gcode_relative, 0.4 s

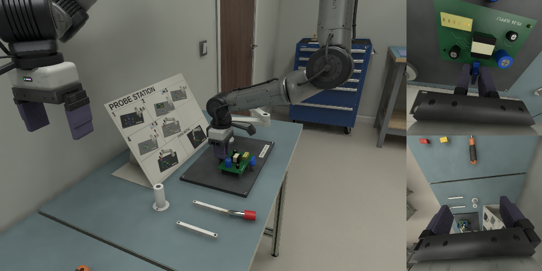R 562 -162 345, 0 0 -100, 0 -100 0, 94. L 94 -27 57, 0 0 -100, 100 -8 0, 21. Base. Camera 858 232 523, -83 -35 -44, -37 93 -4

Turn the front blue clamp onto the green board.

T2 G91 G1 X0.7 Y0.3 Z5.8 A0.0 B0.0 C0.0 S20.9
